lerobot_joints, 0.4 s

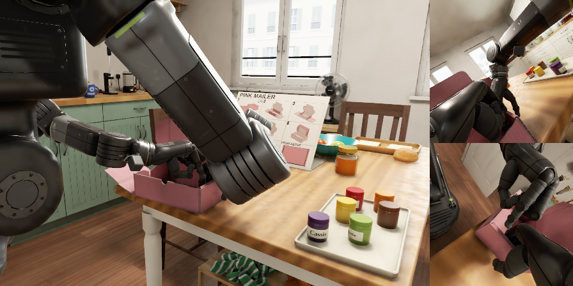R joints 32 22 -39 79 -112 74 101, 450 -87 29, 17 2 -98, -22 98 -2, 26, tips 15 26 124, 21 67 125, 4 67 125, -13 68 122, -27 70 109. L joints 37 23 -93 106 137 57 -90, 394 -77 98, 56 -31 -77, -67 38 -64, 0, tips 21 -44 80, 17 -48 125, 6 -44 75, -10 -40 66, -22 -39 60. Torso joints 352. Base. Camera -186 -553 353, 78 58 -22, 60 -80 1
{"right_j1.pos": 31.9, "right_j2.pos": 22.0, "right_j3.pos": -39.4, "right_j4.pos": 79.4, "right_j5.pos": -112.4, "right_j6.pos": 74.2, "right_j7.pos": 100.8, "right_grip.pos": 27, "right_thumb_x.pos": 14.7, "right_thumb_y.pos": 26.4, "right_thumb_z.pos": 124.1, "right_index_x.pos": 20.9, "right_index_y.pos": 67.1, "right_index_z.pos": 125.3, "right_middle_x.pos": 3.8, "right_middle_y.pos": 67.1, "right_middle_z.pos": 125.2, "right_ring_x.pos": -12.7, "right_ring_y.pos": 67.8, "right_ring_z.pos": 121.6, "right_little_x.pos": -27.2, "right_little_y.pos": 69.8, "right_little_z.pos": 108.6, "left_j1.pos": 37.5, "left_j2.pos": 23.2, "left_j3.pos": -92.6, "left_j4.pos": 105.8, "left_j5.pos": 136.9, "left_j6.pos": 57.5, "left_j7.pos": -89.7, "left_grip.pos": 0, "left_thumb_x.pos": 21.1, "left_thumb_y.pos": -44.0, "left_thumb_z.pos": 80.2, "left_index_x.pos": 17.3, "left_index_y.pos": -47.7, "left_index_z.pos": 124.5, "left_middle_x.pos": 6.5, "left_middle_y.pos": -43.6, "left_middle_z.pos": 74.8, "left_ring_x.pos": -9.9, "left_ring_y.pos": -40.2, "left_ring_z.pos": 66.1, "left_little_x.pos": -22.1, "left_little_y.pos": -38.9, "left_little_z.pos": 59.9, "t1.pos": 351.6, "forward.pos": 0.0, "left.pos": 0.0, "turn_left.pos": 0.0}

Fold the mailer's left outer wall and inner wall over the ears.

{"right_j1.pos": 33.8, "right_j2.pos": 20.1, "right_j3.pos": -39.8, "right_j4.pos": 76.3, "right_j5.pos": -111.9, "right_j6.pos": 76.2, "right_j7.pos": 103.3, "right_grip.pos": 54, "right_thumb_x.pos": 14.6, "right_thumb_y.pos": 11.7, "right_thumb_z.pos": 124.2, "right_index_x.pos": 20.9, "right_index_y.pos": 81.8, "right_index_z.pos": 125.3, "right_middle_x.pos": 3.7, "right_middle_y.pos": 81.9, "right_middle_z.pos": 125.3, "right_ring_x.pos": -12.7, "right_ring_y.pos": 81.0, "right_ring_z.pos": 121.6, "right_little_x.pos": -27.2, "right_little_y.pos": 82.1, "right_little_z.pos": 108.8, "left_j1.pos": 37.5, "left_j2.pos": 25.3, "left_j3.pos": -92.8, "left_j4.pos": 109.1, "left_j5.pos": 137.2, "left_j6.pos": 58.5, "left_j7.pos": -90.4, "left_grip.pos": 0, "left_thumb_x.pos": 21.1, "left_thumb_y.pos": -44.1, "left_thumb_z.pos": 80.0, "left_index_x.pos": 17.2, "left_index_y.pos": -48.1, "left_index_z.pos": 124.8, "left_middle_x.pos": 6.5, "left_middle_y.pos": -43.6, "left_middle_z.pos": 74.8, "left_ring_x.pos": -10.1, "left_ring_y.pos": -40.3, "left_ring_z.pos": 66.6, "left_little_x.pos": -22.1, "left_little_y.pos": -38.9, "left_little_z.pos": 59.8, "t1.pos": 351.6, "forward.pos": 0.0, "left.pos": -0.1, "turn_left.pos": 0.0}
